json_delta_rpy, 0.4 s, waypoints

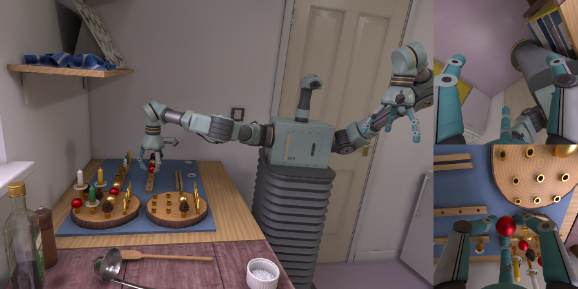R 258 -656 158, 0 0 -100, 92 -39 0, 32, tips 0 -24 146, 21 12 146, -20 11 146. L 421 165 417, 0 0 -100, 0 -100 0, 142, tips 0 82 147, 71 -41 147, -71 -41 147. Base. Camera 1285 -412 568, -96 1 -27, -1 100 8

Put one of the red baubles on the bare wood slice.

{"right": {"position": {"x": 135.8, "y": 39.8, "z": -6.0}, "rotation": {"roll": 0.1, "pitch": -0.2, "yaw": 0.1}, "grip": 0.12, "thumb": {"thumb_x": 0.0, "thumb_y": 15.1, "thumb_z": -6.3}, "index": {"index_x": -17.3, "index_y": -11.7, "index_z": -9.0}, "middle": {"middle_x": 15.3, "middle_y": -9.1, "middle_z": -8.2}}, "left": {"position": {"x": -0.2, "y": -0.1, "z": 0.1}, "rotation": {"roll": -0.1, "pitch": 0.0, "yaw": 0.0}}}
